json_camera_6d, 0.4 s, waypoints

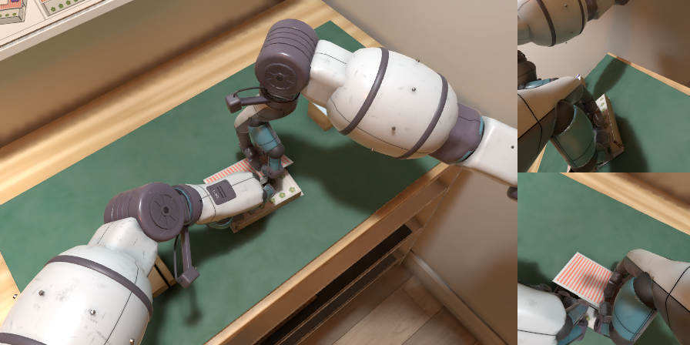R 14 1 844, 20 88 43, -46 -30 83, 2, tips 25 43 131, 27 76 133, 9 55 84. L -26 70 835, 10 26 96, -83 55 -7, 1, tips 24 -43 133, 27 -74 135, 9 -54 93. Base. Camera 1579, -2 -54 -84
{"right": {"position": [0.014, 0.001, 0.844], "rotation": [-0.864, 0.365, -0.347, -0.462, -0.301, 0.835], "gripper": 0.002, "thumb": [0.025, 0.043, 0.131], "index": [0.027, 0.076, 0.133], "middle": [0.009, 0.055, 0.084]}, "left": {"position": [-0.026, 0.070, 0.835], "rotation": [0.547, 0.793, -0.269, -0.832, 0.551, -0.067], "gripper": 0.001, "thumb": [0.024, -0.043, 0.133], "index": [0.027, -0.074, 0.135], "middle": [0.009, -0.054, 0.093]}, "base": [0.000, 0.000, 0.000]}

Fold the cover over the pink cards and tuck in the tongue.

{"right": {"position": [0.000, -0.012, 0.862], "rotation": [-0.866, 0.364, -0.342, -0.451, -0.273, 0.850], "gripper": 0.009, "thumb": [0.024, 0.039, 0.133], "index": [0.026, 0.080, 0.136], "middle": [0.009, 0.056, 0.092]}, "left": {"position": [-0.028, 0.074, 0.841], "rotation": [0.548, 0.792, -0.270, -0.831, 0.554, -0.061], "gripper": 0.010, "thumb": [0.023, -0.034, 0.138], "index": [0.027, -0.074, 0.135], "middle": [0.009, -0.054, 0.093]}, "base": [0.000, 0.000, 0.000]}
